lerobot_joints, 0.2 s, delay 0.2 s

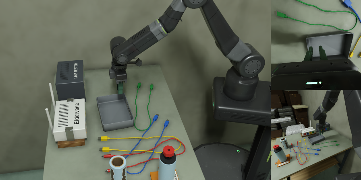R joints -20 48 76 0 54 -3, 613 128 99, 3 1 -100, -39 92 0, 22. Torso joints 481. Base. Camera 345 1195 939, 14 -78 -61, -98 -18 0
{"j1.pos": -19.7, "j2.pos": 48.0, "j3.pos": 76.0, "j4.pos": -0.1, "j5.pos": 54.4, "j6.pos": -3.3, "grip.pos": 20, "t1.pos": 480.5, "forward.pos": 0.0, "left.pos": 0.0, "turn_left.pos": 0.0}

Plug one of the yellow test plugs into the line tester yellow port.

{"j1.pos": -28.8, "j2.pos": 50.7, "j3.pos": 70.7, "j4.pos": -0.9, "j5.pos": 54.3, "j6.pos": 9.9, "grip.pos": 20, "t1.pos": 480.5, "forward.pos": 0.0, "left.pos": 0.2, "turn_left.pos": 0.0}
